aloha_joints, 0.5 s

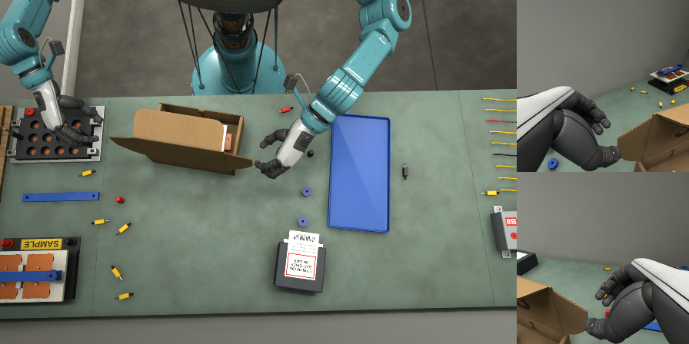R joints 42 34 -20 92 60 -68 34, 583 -197 224, 0 62 -79, 100 0 0, 30, tips 15 24 124, 21 69 125, 4 70 125. L joints 46 40 -30 92 65 -61 38, 582 196 224, 0 -62 -79, -100 0 0, 30, tips 15 -24 124, 21 -69 126, 4 -69 125. Torso joints 355. Base. Camera 819 223 1007, -24 -4 -97, -16 99 0
[0.803, 0.700, -0.527, 1.613, 1.133, -1.057, 0.667, 0.31, 0.015, -0.024, 0.124, 0.021, -0.069, 0.126, 0.004, -0.069, 0.125, 0.738, 0.586, -0.352, 1.607, 1.046, -1.178, 0.590, 0.31, 0.015, 0.024, 0.124, 0.021, 0.069, 0.125, 0.004, 0.070, 0.125, 0.355, 0.000, 0.000, 0.000]

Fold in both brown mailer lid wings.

[0.790, 0.653, -0.555, 1.582, 1.082, -1.017, 0.669, 0.31, 0.014, -0.025, 0.124, 0.021, -0.069, 0.126, 0.004, -0.070, 0.125, 0.715, 0.546, -0.379, 1.590, 0.992, -1.132, 0.601, 0.32, 0.015, 0.025, 0.124, 0.021, 0.070, 0.125, 0.004, 0.069, 0.126, 0.355, 0.000, 0.000, 0.000]
